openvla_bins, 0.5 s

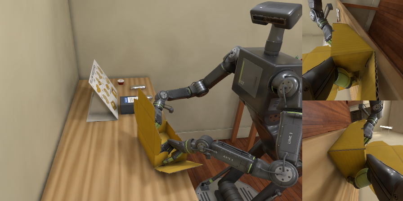R -17 172 1241, -63 78 4, 33 32 -89, 9, tips 16 32 124, 21 55 123, 4 55 125, -13 57 121, -27 60 109. L 58 277 1058, -73 67 9, 32 46 -83, 0, tips 15 -33 124, 21 -49 124, 5 -46 125, -12 -47 121, -28 -51 109. Base. Camera 1565, 2 -88 -47

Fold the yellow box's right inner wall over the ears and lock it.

128 128 128 128 128 128 0 128 128 128 128 128 128 128 128 128 128 128 128 128 128 128 127 126 128 128 128 128 11 128 134 129 128 123 129 128 124 130 128 126 128 128 126 128 128 128 128
